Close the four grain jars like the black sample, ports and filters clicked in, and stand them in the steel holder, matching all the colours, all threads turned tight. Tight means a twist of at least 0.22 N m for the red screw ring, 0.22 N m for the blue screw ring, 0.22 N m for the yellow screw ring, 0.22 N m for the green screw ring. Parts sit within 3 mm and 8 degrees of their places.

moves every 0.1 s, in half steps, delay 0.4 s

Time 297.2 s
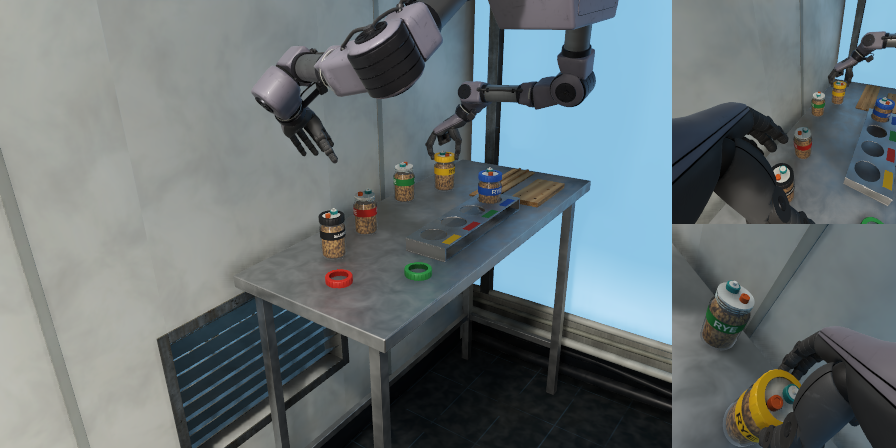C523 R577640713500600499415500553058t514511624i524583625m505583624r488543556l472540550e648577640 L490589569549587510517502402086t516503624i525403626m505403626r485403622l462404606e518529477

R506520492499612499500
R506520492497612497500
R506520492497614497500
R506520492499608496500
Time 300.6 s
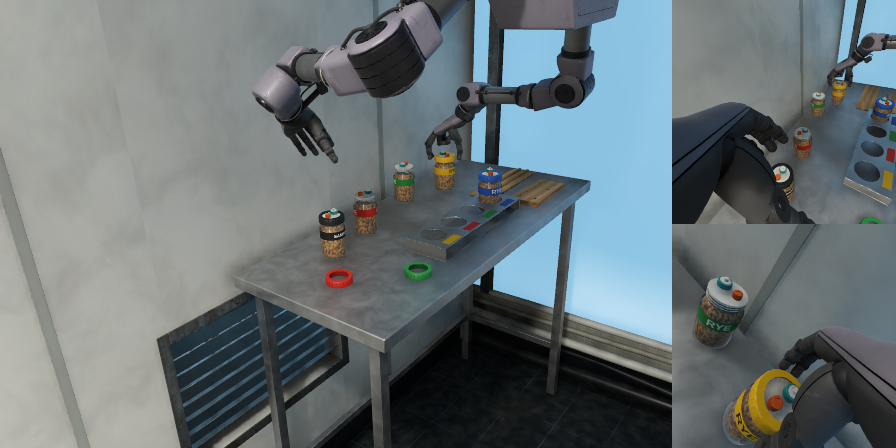C523 R577640713502600500403502523078t515500624i525593625m505593625r489540566l473538559e648575650 L490589568549587510517502402086t516503624i525403626m505403626r485403622l462404606e518529477

R499498501497384500500
R497496500497394500500t500506500i500496500m500496500
R499494499499406499500t500507500i499494500m500495500
R500496497499432499500t500507500i499494500m500495500
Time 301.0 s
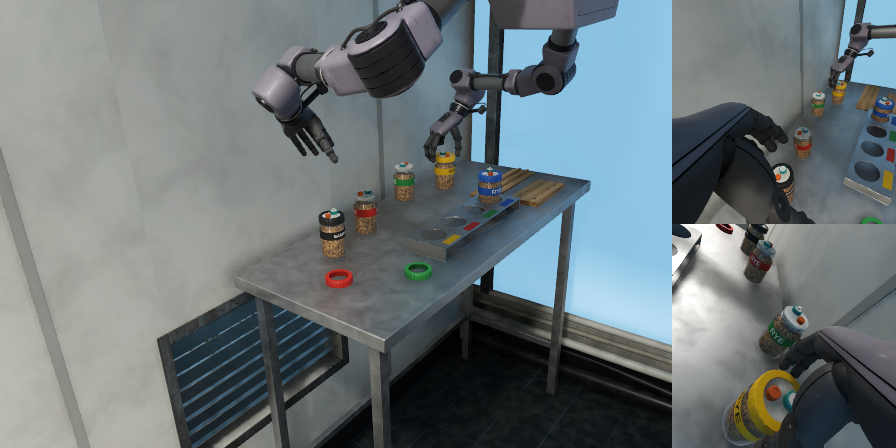C523 R577640714501600501417501445078t515500624i525593625m505593625r489540566l473538559e633568666 L490589568549587510517502402086t516503624i525403626m505403626r485403622l462404606e518529477

R499496499499466499500t500506500i499494500m500495500
Rt500506500i499494500m500495500
Rt500501500i499494500m500495500
R499500499i500499500m500495500
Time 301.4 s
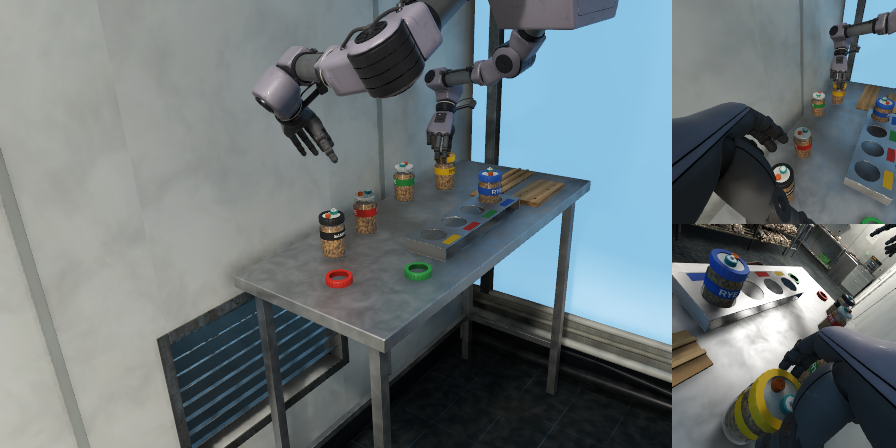C523 R577640714500600501473501404068t515506624i524588625m505589625r489540566l473538559e611557675 L490589568549587510517502402086t516503624i525403626m505403626r485403622l462404606e518529477

Rt501510500i500496500m500497500
Rt502527497i499489499m500491498r500500498l500500498
Rt503541492i499482498m500484497r500500497
Rt503542489i498479497m500481495l500500497
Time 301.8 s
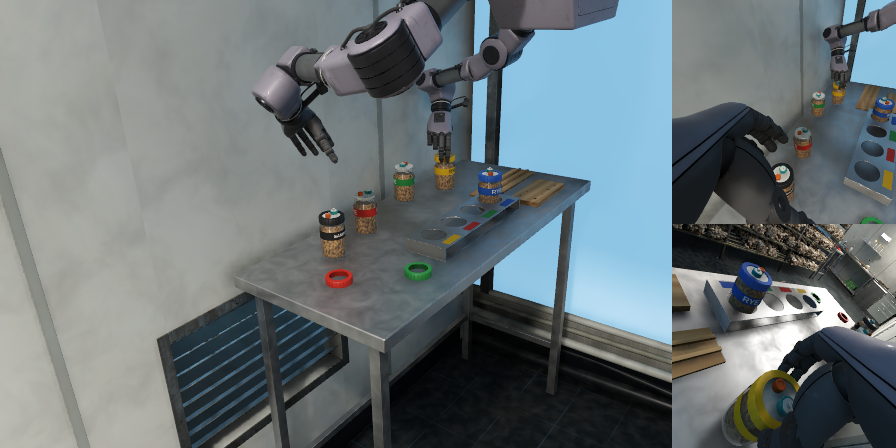C523 R577640714500600500482500402062t515508624i524584625m505585625r489540566l473538559e609555675 L490589568549587510517502402086t516503624i525403626m505403626r485403622l462404606e518529477

Rt503542489i498478497m500480495r500500497
Rt504541489m500479495r500500497l500500498
Ri498477497l500500498
Rr500500497l500500498
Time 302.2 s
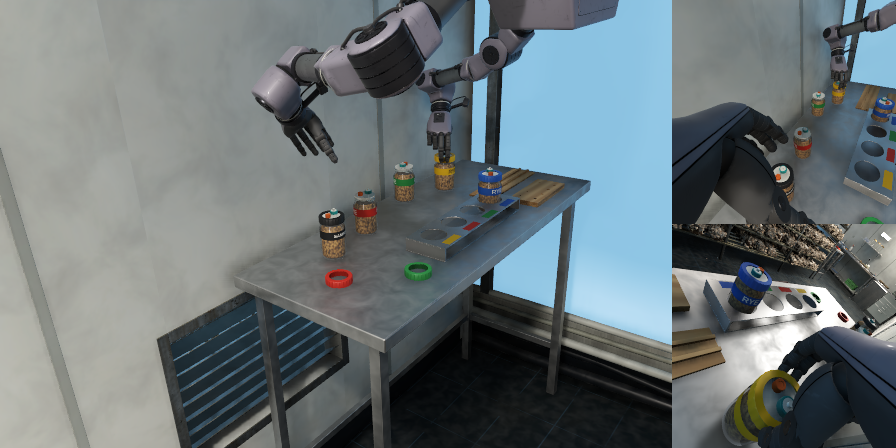C523 R577640714500600500482500402058t514511624i524584625m505584625r489540564l473538558e609555675 L490589568549587510517502402086t516503624i525403626m505403626r485403622l462404606e518529477

hold
Rr500501497l500501498
hold
hold
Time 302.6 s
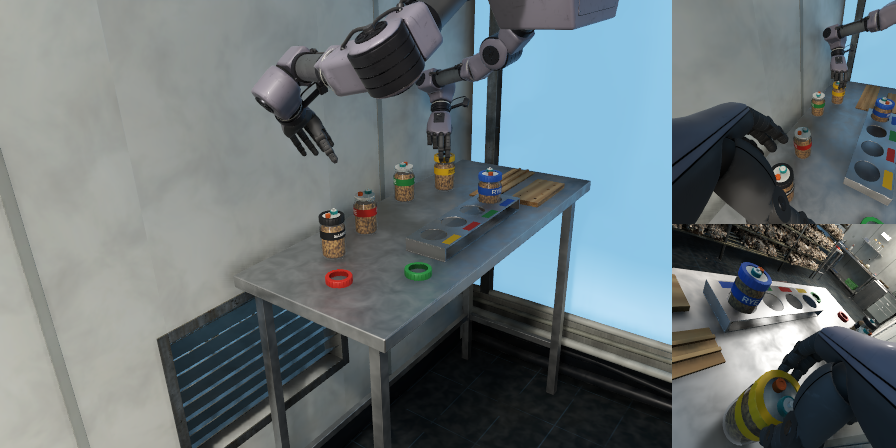C523 R577640714500600500481501402058t514511624i524584625m505584625r489540560l473538555e609555675 L490589568549587510517502402086t516503624i525403626m505403626r485403622l462404606e518529477

R502508496t505541489r500501499l500501498
R503514494
R505516490
R506520489500506500500r500501499l500501499
R506520489499536499500
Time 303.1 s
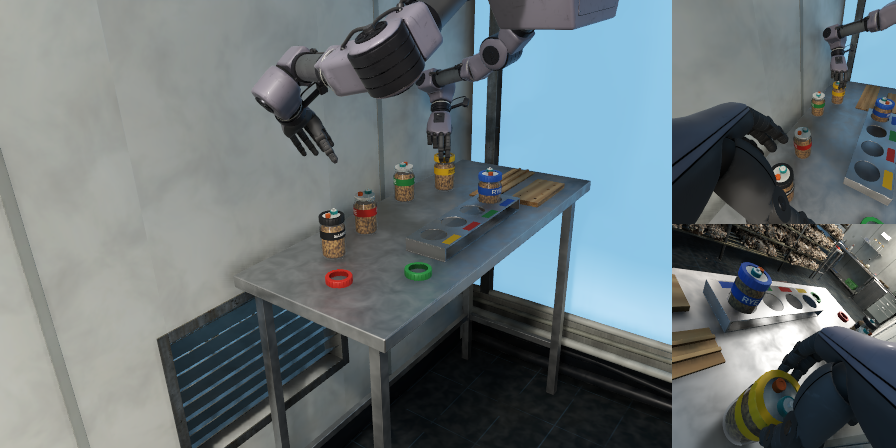C523 R577640714500600500481501402058t514511624i524584625m505584625r488541557l473538553e609555675 L490589568549587510517502402086t516503624i525403626m505403626r485403622l462404606e518529477

R507520490499568499500
R507522490500596500500
R507522490500612500500
R507520490500620500500
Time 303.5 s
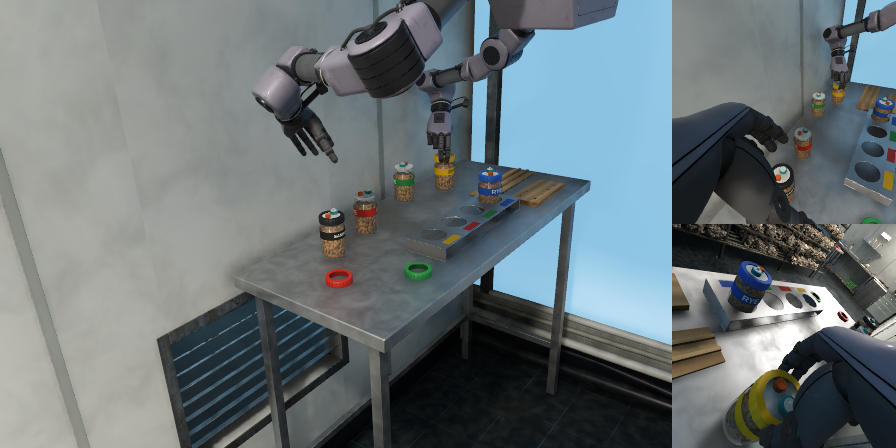C523 R577640714500600501478501403057t514511624i524584625m505584625r488542556l472540551e613558674 L490589569549587510517502402086t516503624i525403626m505403626r485403622l462404606e518529477

R507520490499620501500
R507520490499624501500
R506520492497620500500
R506520492500620500500
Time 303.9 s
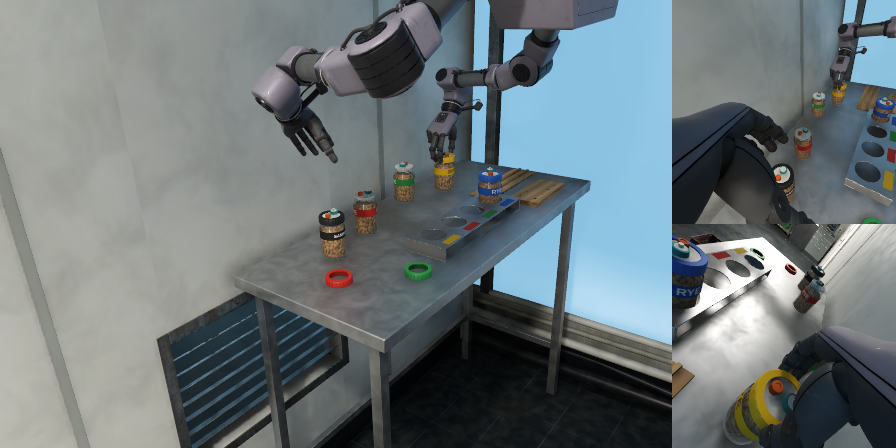C523 R577640713501600501420501440057t514511624i524583625m505584625r488543556l472540551e638570663 L490589569549587510517502402086t516503624i525403626m505403626r485403622l462404606e518529477

R506520492500618500500
R506520492500612500500
R506520492499612499500
R505520490500604497500
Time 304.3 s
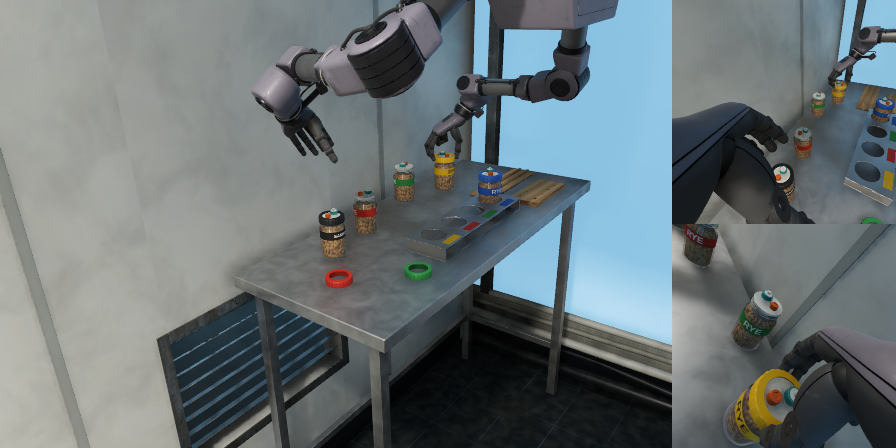C523 R577640713500600499403500523057t514511624i524583625m505584625r488543556l472540551e649576645 L490589569549587510517502402086t516503624i525403626m505403626r485403622l462404606e518529477

R505520490500592497500
R503518492501564499500
R503518492
R505518490499508499500
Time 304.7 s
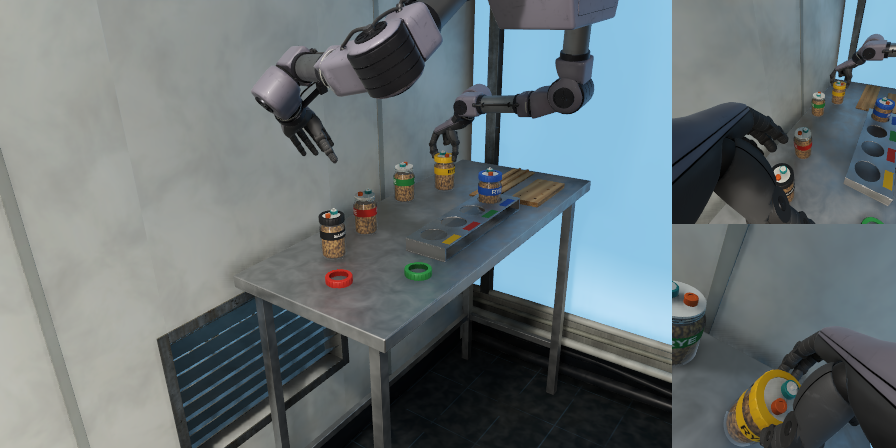C523 R577640713499600499450500586057t513511624i524583625m505584625r488543556l472540551e640579630 L490589569549587510517502402086t516503624i525403626m505403626r485403622l462404606e518529477

hold
hold
R503512494
R499502499
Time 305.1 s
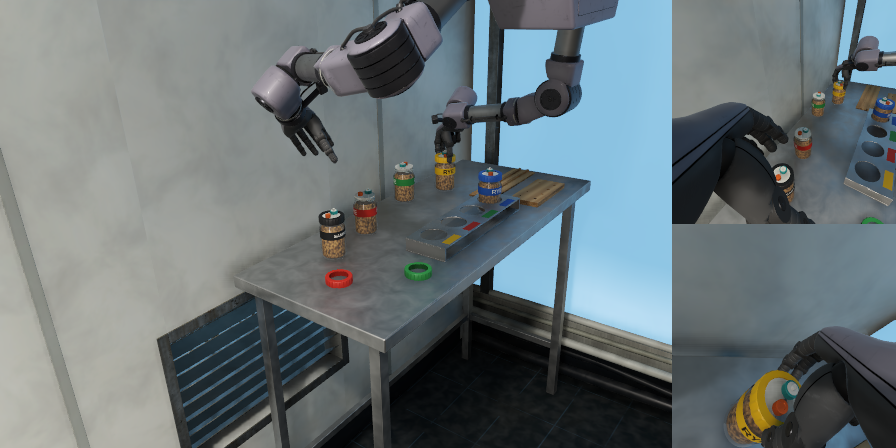C523 R577640713499600501484499599057t512511624i524583625m505584625r488543556l472540551e634579627 L490589569549587510517502402086t516503624i525403626m505403626r485403622l462404606e518529477

R499486496499498499500
R498470489501490499500
R500456467506472495500t504542489i498478497
R500450442510452490500
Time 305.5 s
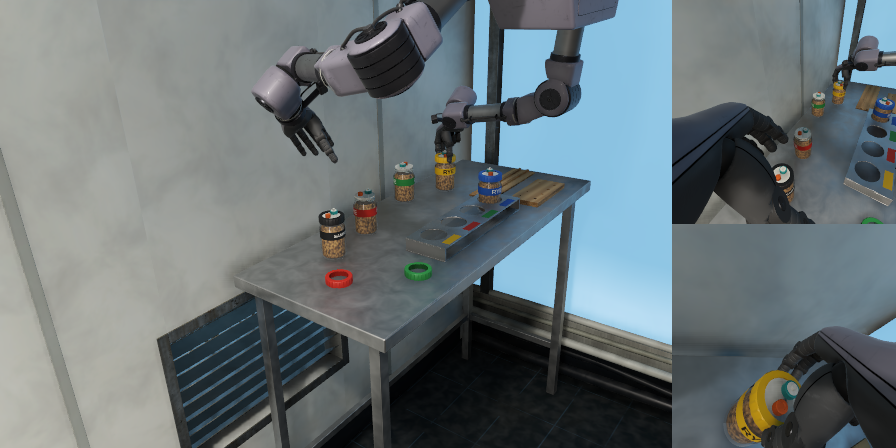C523 R577640713500600500484500599057t512511624i524583625m505584625r488543556l472540551e634579628 L490589569549587510517502402086t516503624i525403626m505403626r485403622l462404606e518529477

R501458425513438491500
R501466422514434492500
R501474428516434493500 L508504512503498500500
R501478431517434495500 L520510525506494497500
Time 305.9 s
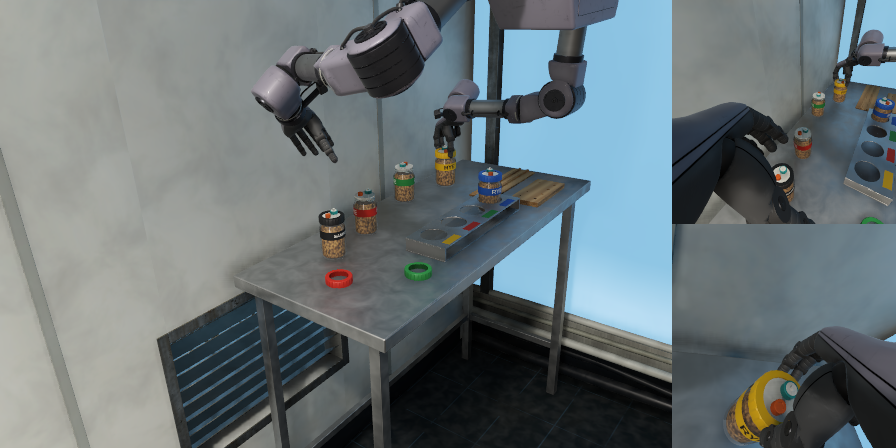C523 R577633706503600504465498594058t513511624i524583625m505584625r488543556l472540551e637579620 L490588568549587510517502402086t515503624i525403626m505403626r485403622l462404606e518529477

R499480429519432496500 L537522545513488493500
R496482432517432498500 L549534561520482489500
R491482437517432501500 L561542574529478490500
R486482439517432503500 L570550583534472487500
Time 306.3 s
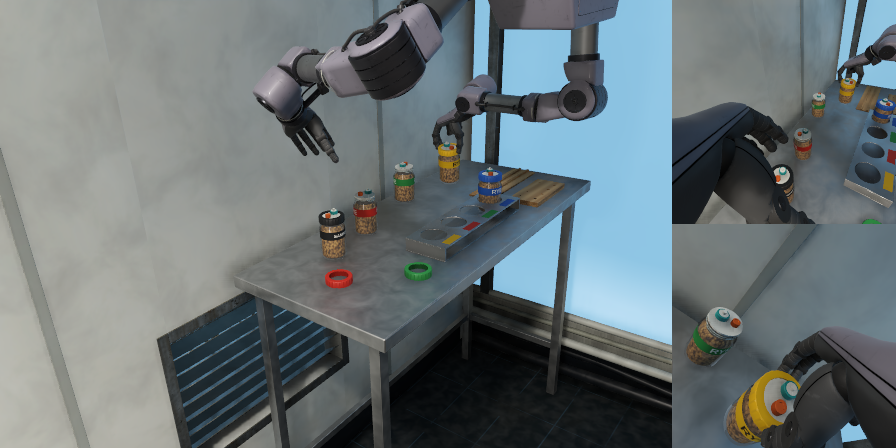C523 R577627691504598517426491566058t512511624i524583625m505584625r488543556l472540551e644577605 L492589571549586513519504402086t515503624i525403626m505403626r485403622l462404606e519532478

R481482439515432508500 L572554583539468486500
R479482443514432509500 L571552581540468487500
R476480443514430509500 L572554586543466490500
R475482444514432512500 L574556587543466490500
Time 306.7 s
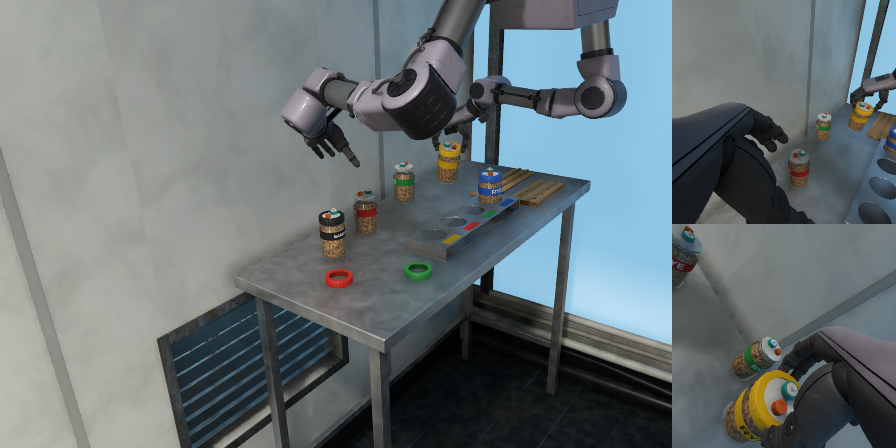C523 R575623678493595530403486521058t512511624i524583625m505584625r488543556l472540551e650574596 L504597586552577536535520408086t515503624i525403626m505403626r485403622l462404606e537553484

R471482445511432514500 L572556586541468491500
R466482447508432514500 L571552587541468494500
R462482448507432516500 L568550587537472496500
R461480446505430517500 L565550590534474498500
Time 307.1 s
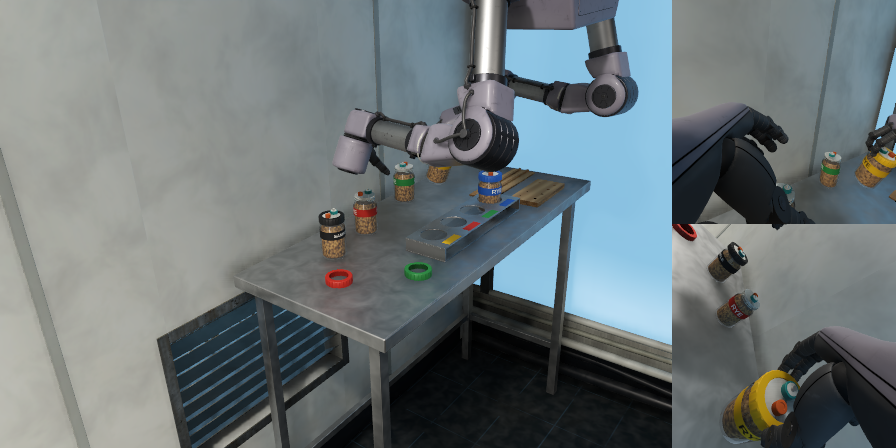C523 R570619665472590532406481472058t512511624i524583625m505584625r488543556l472540551e655574597 L519608605546556569557541429086t515503624i525403626m505403626r485403622l462404606e566570500

R458480446502434517500 L552542585524482499500
R454480448499436517500 L541534576514490500500
R458482455498448516500 L528524559506496500500
R467486468498464510500 L516516543
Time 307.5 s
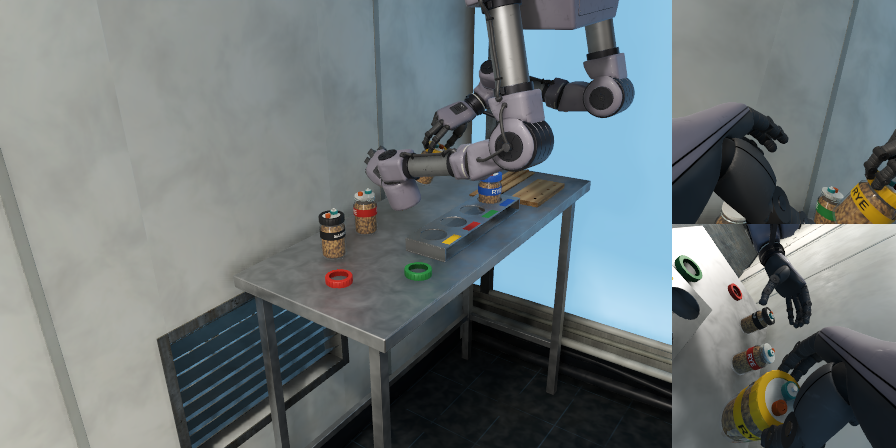C523 R561615654450584519433476430058t512511624i524583625m505584625r488543556l472540551e654576605 L534618625530533590572554456086t515503624i525403626m505403626r485403622l462404606e582576521

R481492480497478506500 L509510524
R489496491498490504500 L502504511
R499498499499496501500
hold
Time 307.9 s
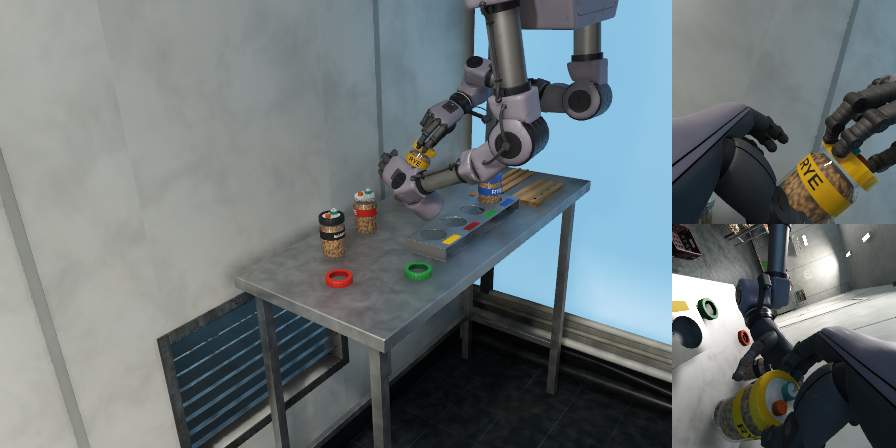C523 R553612644439579499465471411058t512511624i524583625m505584625r488543556l472540551e643578609 L540623638525526593574557464086t515503624i525403626m505403626r485403622l462404606e584578534

R500498500
hold
hold
hold
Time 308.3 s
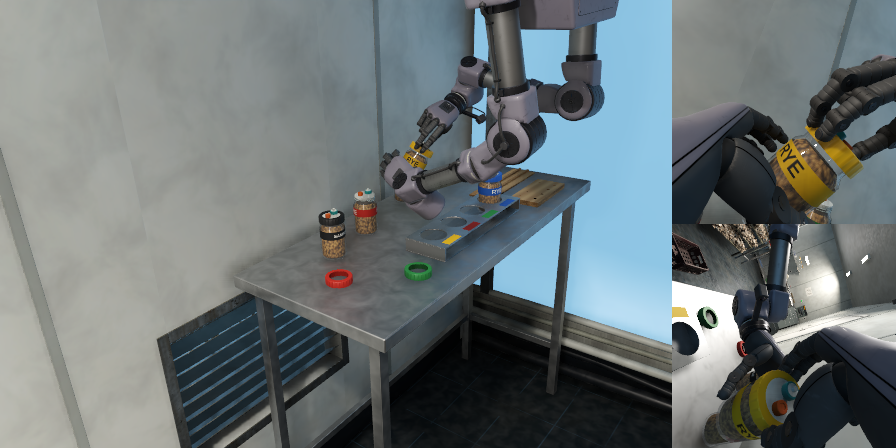C523 R552611642438578495470470409058t512511624i524583625m505584625r488543556l472540551e641578610 L541624640525527593574557464086t515503624i525403626m505403626r485403622l462404606e584578536

hold
L501502499497496491500
L504504496492492483500t500498500m500501500r500502500l500501500
R500498500501500501500 L507504496492494483500t500495500i500504500m500504500r500505500l501503501
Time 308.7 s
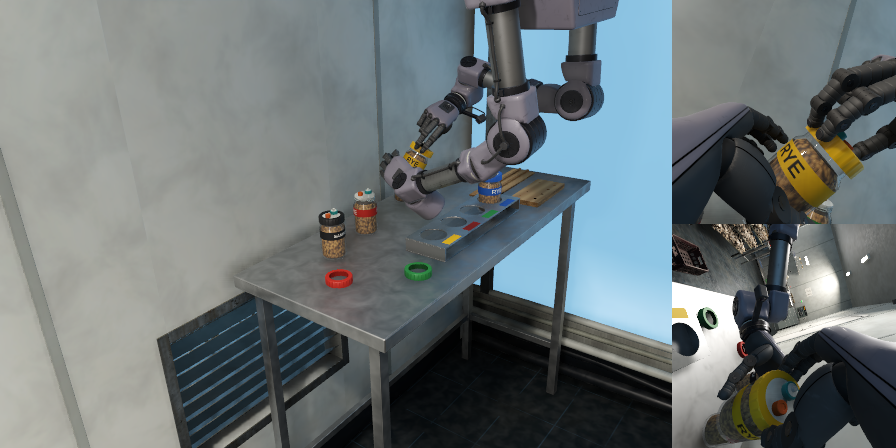C523 R552611642438578495470470410058t512511624i524583625m505584625r488543556l472540551e641578610 L541624640525527593574557463086t515503624i525403626m505403626r485403622l462404606e584578536

Rt504542489 L507504496496496490500t499495500
Lt499495500m500504500r500505500
L501500499499498499500t500495500i500503500m500504500r500505500l501504502
Lt500495500i500503500m500505500r500505500l502507502
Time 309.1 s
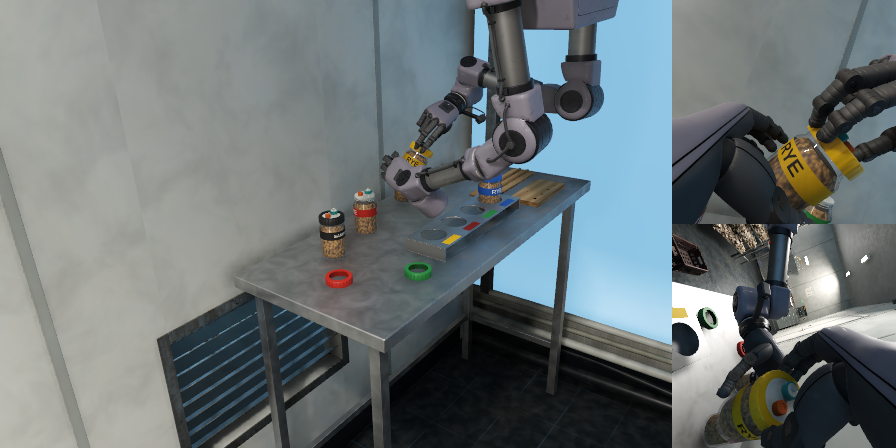C523 R552612642438578495470470409058t512511624i524583625m505584625r488543556l472540551e641578610 L541625639525528593580548464083t516501624i525403626m505404626r485405622l462406607e588577535

Lt500495500i500503500m500505500r500505500l502510502
Lt500495500i500503500m500505500r500505500l501507501
Lt500496500i500503500m500505500r500505500l501504500
Lt500496500i500503500m500505500r500505500l501503500
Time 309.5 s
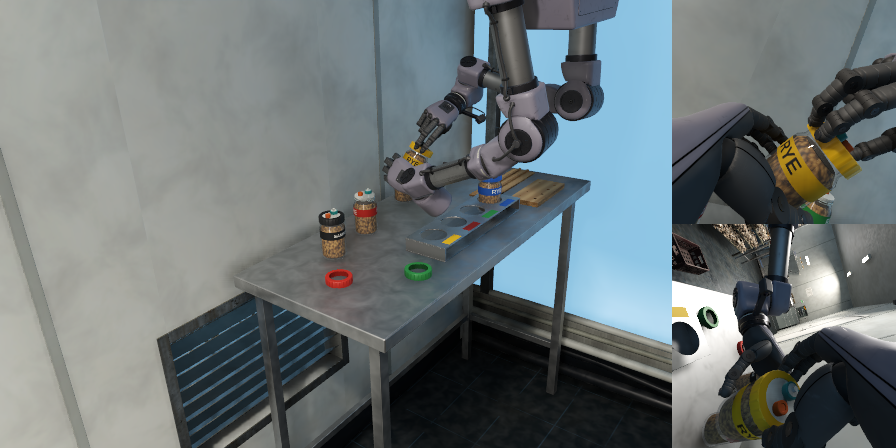C523 R552611642438578495470471409057t511511624i524583625m505584626r488543556l472540551e641578610 L542625639524529593581546465071t515495624i525408626m505410626r485411622l463410609e589576535

Lt500501500i500503500m500500499r500499500l501503500
Li500504500r500499500l501503500
Ll501503500
Li500504500l501503500
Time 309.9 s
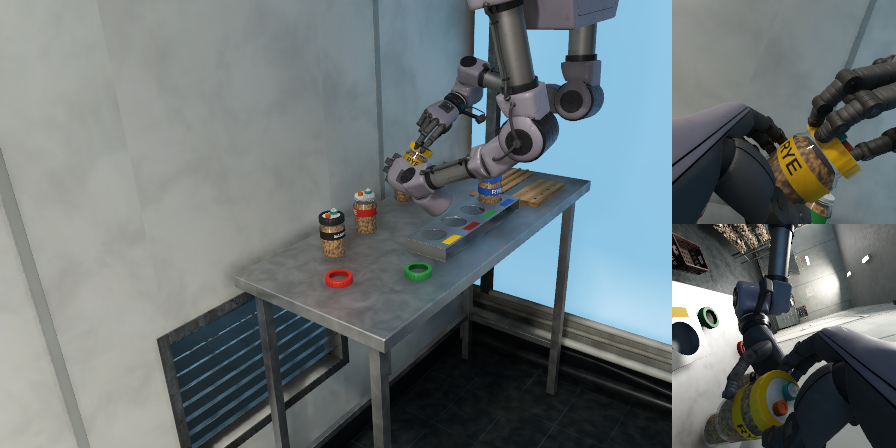C523 R552611642438578495470471409058t511511624i524583625m505584626r488543556l472540551e641578610 L542625639524529593581546465064t515492624i524412626m505414626r486416622l465419610e589576535

Lt501484499i500506500m500504500r500502500l499497500
Lt502468495i499515499m500509499r500504500
Lt503456489i498522497m500512498r500506500
R500498500499502501500t506543488m500478494 Li498523497m500512498
R500498500494508500500 Lt504457488i498525496m500515498l500502500
R501498499492514500500
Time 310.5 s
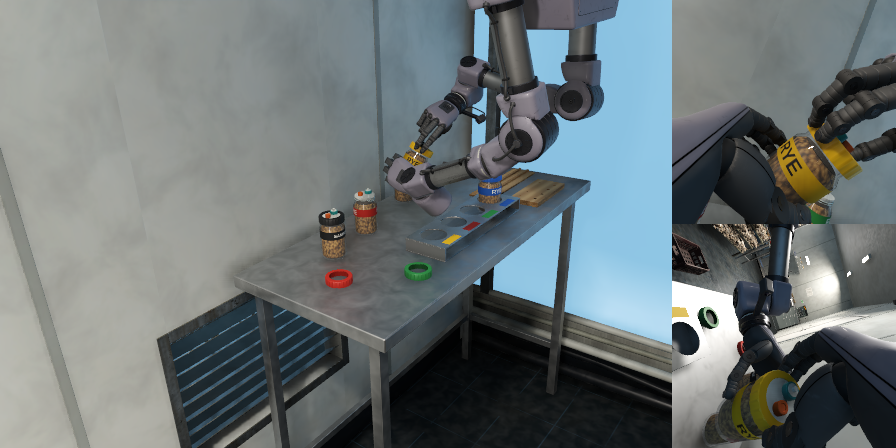C523 R552611642438578495470471409057t511511624i524583625m505584626r488543556l472540551e641578610 L542625639524529593581546465060t515490624i524415626m505415625r486415622l465420610e589576535

R501498499489516500500t507544487i498477496 Li498526496
R500498500489518500500
R500496500490514498500
R500496500494510500500
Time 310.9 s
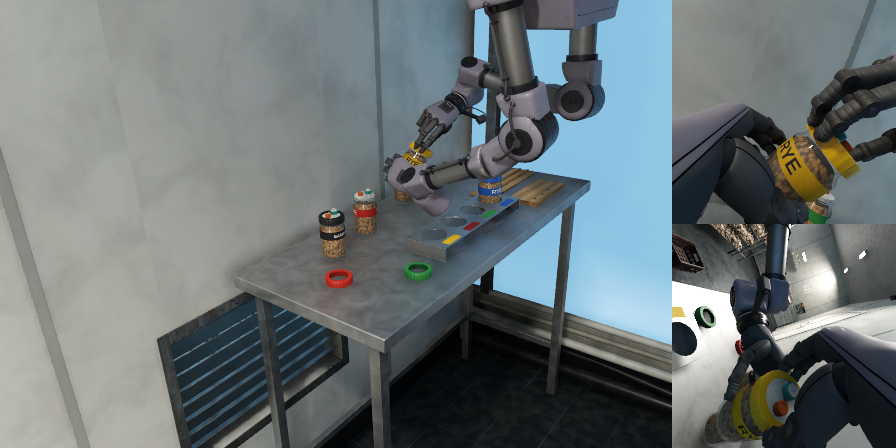C523 R552612642438578496465468412057t510511624i524583625m505584626r488543556l472540551e642578609 L542625639524529593581546465058t514488624i524415626m505415625r486415622l465420610e589576535

R500498500496508501500
R500498500494508500500t511544487m500477493
R500496500494508500500 L500500500
R500498500501500501500 L500500500500500500500
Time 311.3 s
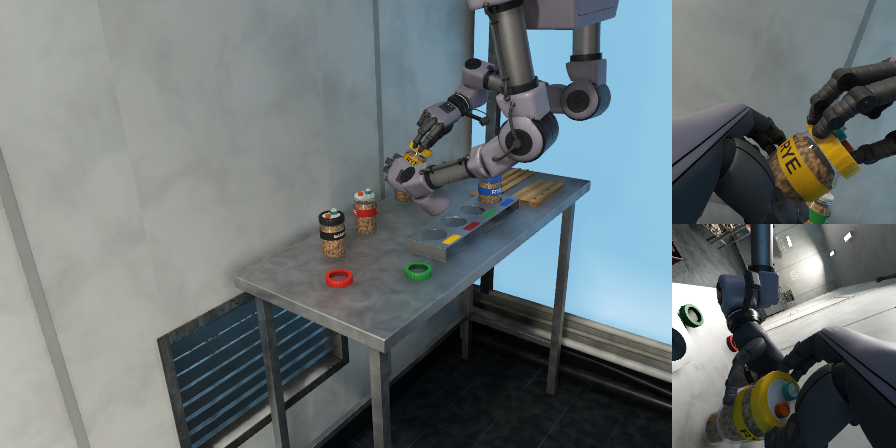C523 R552612642439579497457463417057t508511624i524582625m505584626r488543556l472540551e644578608 L542625639525529593581546464058t514488624i524415626m505415625r486415622l465421610e589576535

L500500500
hold
hold
hold
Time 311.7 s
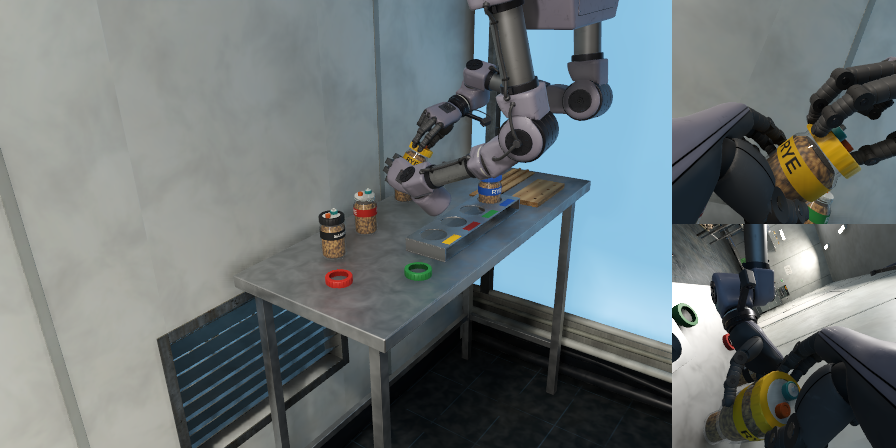C523 R552612642439579497455462419057t509511624i524582625m505584625r488543556l472540551e645578607 L542625639525529592581546463058t515488624i524415626m505415625r486415622l465421610e589576535

R500498500496504501500t510545487
R500498500494508500500
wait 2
Lt506458488m500516497
Rt512545487
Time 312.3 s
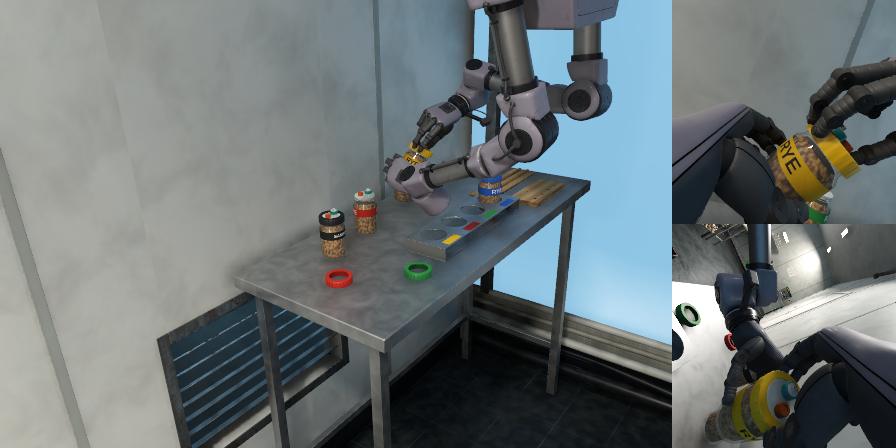C523 R552612642439579497455462419057t510511624i524582625m505584625r488543556l472540551e645578607 L542625639526529592581546463058t514488624i524415626m505415625r486415622l465421610e589576535

R500496500497504500500
hold
R500498500499502501500 Lt502478497i499513499m500508499r500503500
R500498500500498503500 L499498501503496500500t499500500i500501500m500500501r500499500
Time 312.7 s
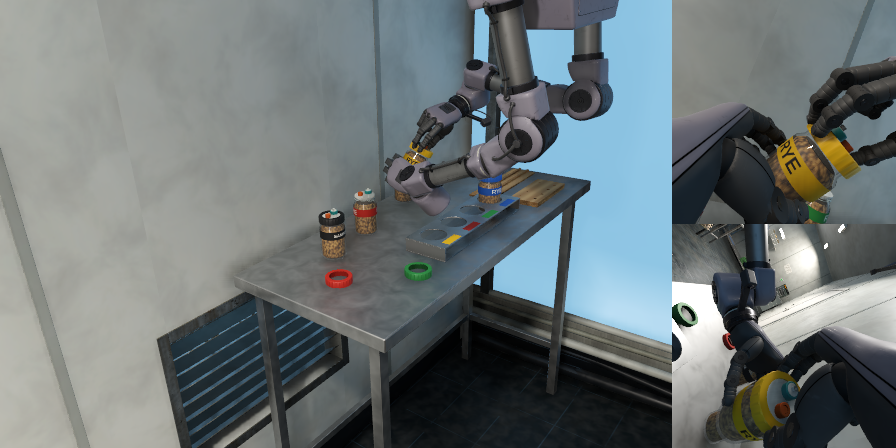C523 R552612642439579497454462420057t510511624i524582625m505584625r488543556l472540551e645578607 L542625639526530592581546463058t515488624i524415626m505415625r486415622l465421610e589576535

R500498500503496503500 Li500499500m500499500l500499500
Lt501500500r500499500
Lt501500500i500499500m500499499r500499500l500498500
Rt505546487m500480494 L501500501i500498500m500499500r500499500l500498500
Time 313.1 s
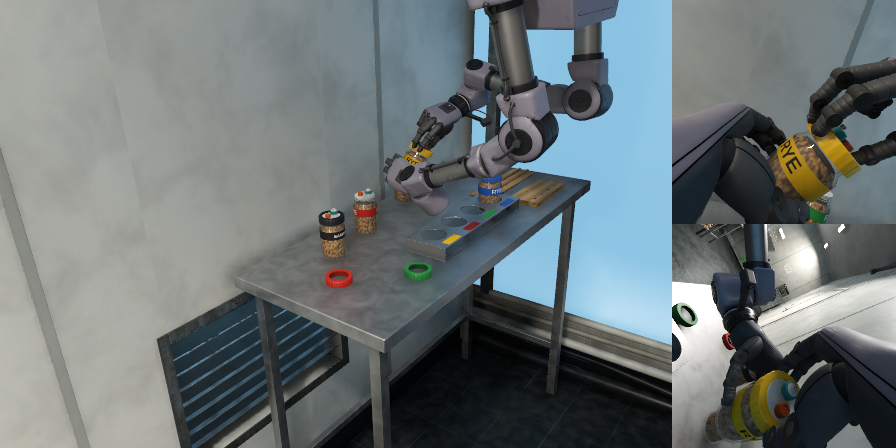C523 R552612642439579497455462419057t511511624i524582625m505584625r488543556l472540551e645578607 L542625638526529592581546463060t515490624i524415626m505414626r486415622l465421610e589576535

L497496491t501503500i500495500m500495500r500495500l499495500
L491490473t501508500i501492500m500492500r499491500l498492499
R510496505499500499500 L478482450497502500500t501512500i501489500m500490500r499489499l498490498
R524492513500502494500t502546487 L464470432492508500500t500511500i501489500m500490500r499490499l498490497
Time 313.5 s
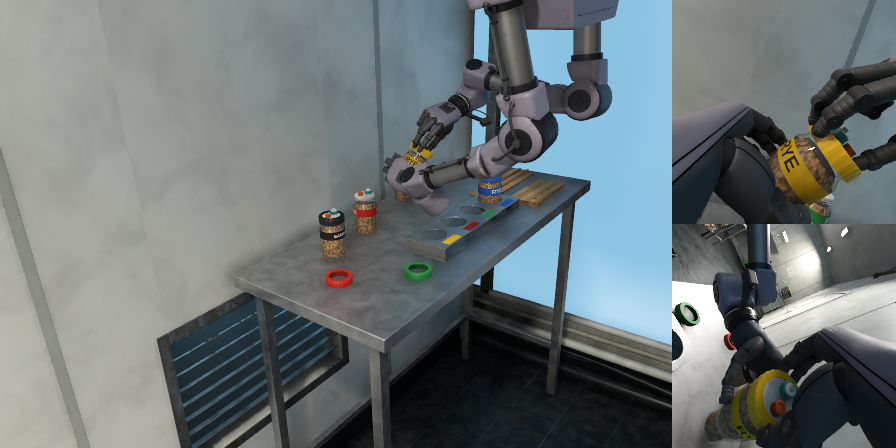C523 R551612642438579497455463419057t517510625i524582625m505582625r488543556l472540551e645578607 L542625639525529593581546464064t515492624i524413626m505413625r486413622l465419610e589576535

R546486526503508486500 L447460421483516502500t499505500i501494500m500494500
R565482537504512477500 L436452412473524503500m500498500r500498500
R582478546504516469500 L429448410469530505500i500502500m500501500r500501500
R594474557505520462500 L426446413466532507500i500502500m500502500r500503500
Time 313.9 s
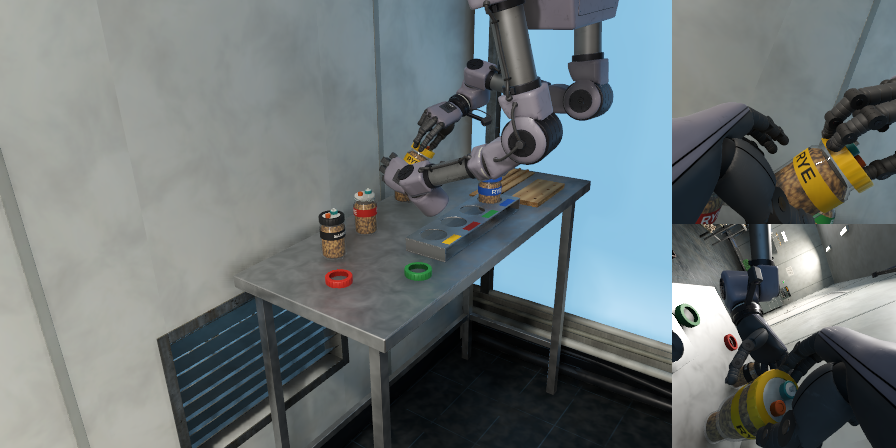C523 R554611643440580497454463419057t516510625i524583625m505583625r488543556l472540551e647578609 L538621629527531591580545461087t516503624i525401626m505402626r485402622l462408608e589576526

R600472557504522458500t503545487 L424446413463534510500i500503500m500502500
R597472557503522459500 L426448418461536512500
R589476554501520463500 L425446420463538513500
R578478548500516470500 L423446418464538514500
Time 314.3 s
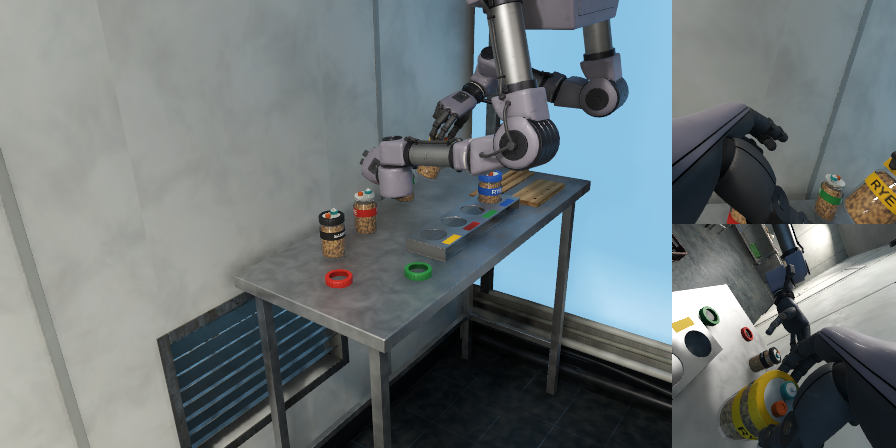C523 R571607653459591506439477424057t514510624i524582625m505583625r488543556l472540551e662576616 L524611610542550575568537437088t515504624i525401626m505401626r485401621l462405607e575572506

R558484536499512479500 L426448418466536516500
R543488525500508486500 L429450419467534517500
R524494513500504492500 L436454426473528515500
R512496507 L444460435478524512500
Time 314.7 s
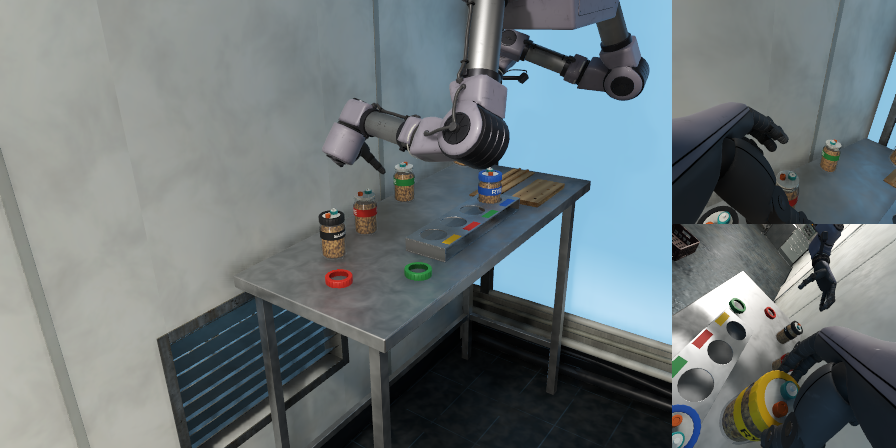C523 R591603664485598510425496434057t512511624i524582625m505583625r488543556l472540551e681567635 L509601591553572546545522413087t515504624i525403626m505402626r485402621l462405607e546559487

L458470449484518509500
L470480465490512507500
L481488477494506503500
L489494488499504501500
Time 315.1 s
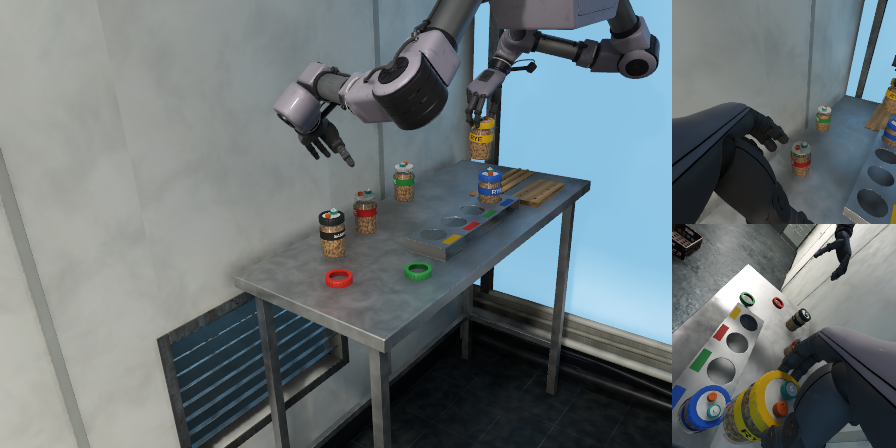C523 R597601668493599510422501437057t512511624i524582625m505583625r488543556l472540551e690560645 L495592574551584518524506403087t515504624i525403626m505402626r485402621l462405607e523537479

L497498497499502501500
hold
hold
hold
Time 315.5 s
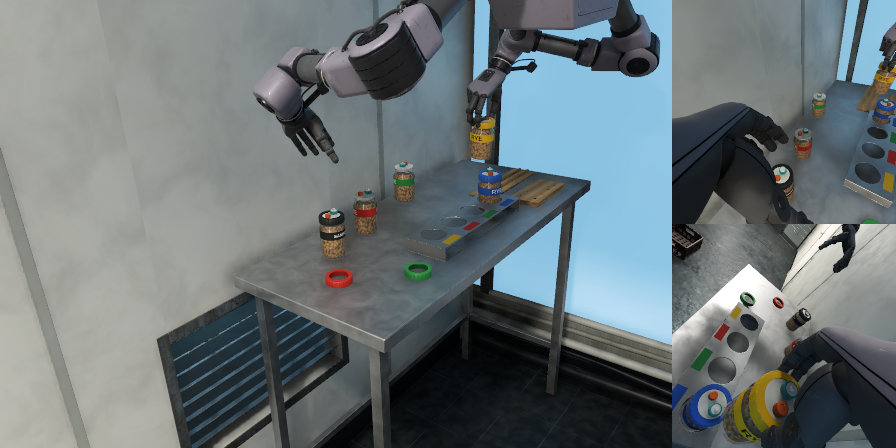C523 R597601668493599511423501437057t512511624i524582625m505583625r488543556l472540551e690559646 L490589569549587511518502402087t515504624i525403626m505402626r485402621l462405607e518529477

B500502500
B501507500
R500498500 B501516500
B502525500
B503534500
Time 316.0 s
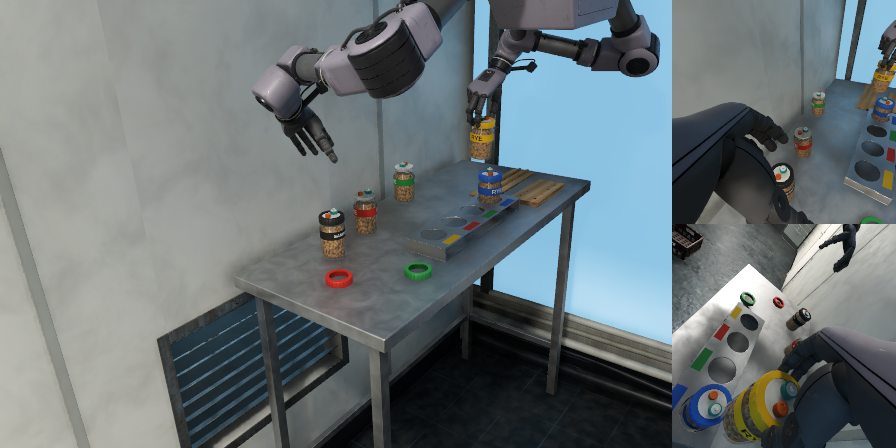C523 R598601668493599511423501437057t512511624i524582625m505583625r488543556l472540551e690559645 L490588569549587510517502402087t515504624i525403626m505402626r485402621l462405607e518529477

B503541500
B504548499
B504554499
B505560500
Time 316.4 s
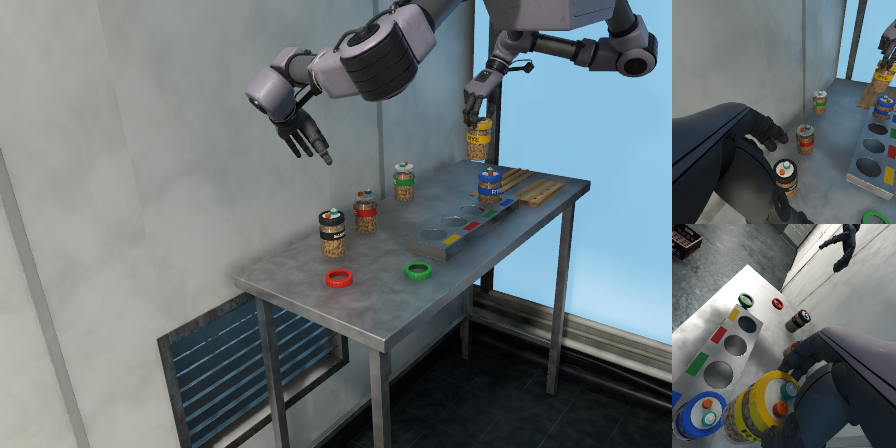C523 R592601663493599511423501437057t512511624i524582625m505583625r488543556l472540551e683559639 L485589563549587510517502402087t515504624i525403626m505402626r485402621l462405607e511529471

B505565500
B505567500
B506570499
B506573499
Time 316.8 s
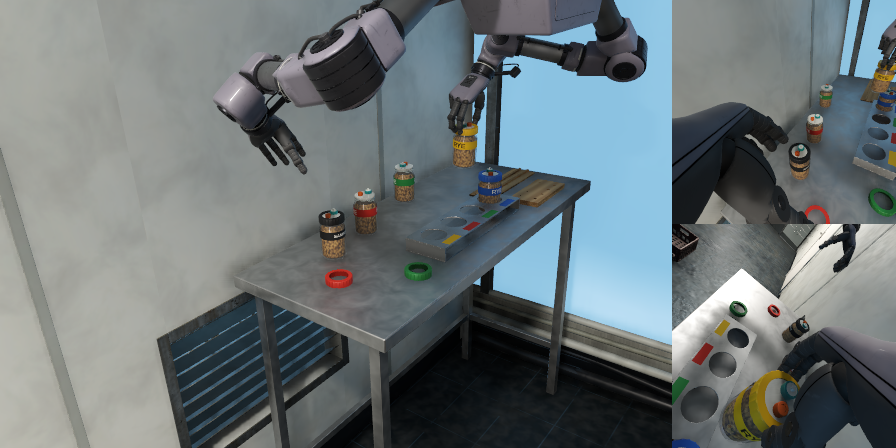C523 R578601648493599511422501437057t512511624i524582625m505583625r488543556l472540551e668559623 L470589549549587510517502402087t515504624i525403626m505402626r485402621l462405607e495529455

B506573500
B505572500
B506571500
B506569499
